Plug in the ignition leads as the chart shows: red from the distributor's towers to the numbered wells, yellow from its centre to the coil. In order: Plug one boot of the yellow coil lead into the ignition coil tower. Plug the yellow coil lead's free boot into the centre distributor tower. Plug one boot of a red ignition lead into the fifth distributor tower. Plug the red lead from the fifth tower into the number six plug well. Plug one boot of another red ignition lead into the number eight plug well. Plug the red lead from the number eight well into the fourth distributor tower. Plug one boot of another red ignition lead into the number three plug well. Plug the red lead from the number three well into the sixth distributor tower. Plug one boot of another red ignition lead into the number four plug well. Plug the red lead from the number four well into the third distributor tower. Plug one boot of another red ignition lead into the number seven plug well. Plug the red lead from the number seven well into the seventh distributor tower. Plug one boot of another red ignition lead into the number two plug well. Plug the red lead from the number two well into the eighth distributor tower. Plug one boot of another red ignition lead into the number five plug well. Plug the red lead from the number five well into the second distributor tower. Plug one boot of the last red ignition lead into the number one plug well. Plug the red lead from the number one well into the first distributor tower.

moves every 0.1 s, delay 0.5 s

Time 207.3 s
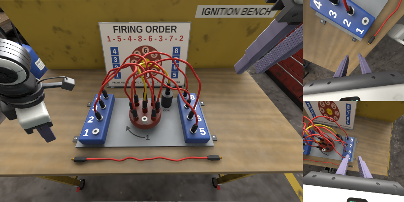C550 R560545307500595530600498506056e626511259 L421594292463593495551515415039e380519272 E500550

R538552502496494499500 L512521493495509504500e538502513
R534547501497494499500 L504520497498504501500
R529541501497495500500 L500515499
R522530501498497500500 L499509500
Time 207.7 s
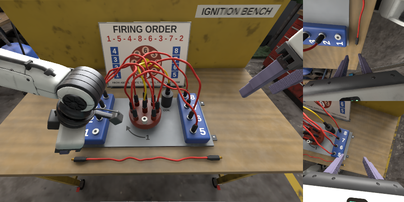C550 R576563308498597525599499514088e634522248 L436594284443582497516507402039e404512290 E500550

R515519501499498500500 L500504500500500500500
R508510501
hold
hold
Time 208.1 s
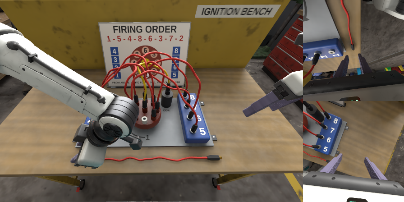C550 R592586309496598519597500524090e637532235 L442602281435576500500500400039e423512297 E500550

hold
hold
L498504500
L495509500
